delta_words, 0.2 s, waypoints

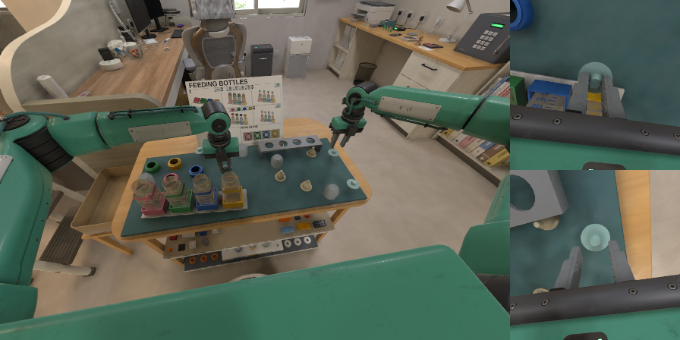R 344 474 540, 0 100 1, 100 0 10, 35. L -109 472 412, 0 100 1, 99 0 11, 17. Base. Camera 1278, 0 77 64, 100 0 0

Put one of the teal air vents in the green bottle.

R near 1 tipaway 0 L left 21 up 45 near 16 tipaway 0 close 4 B500500500
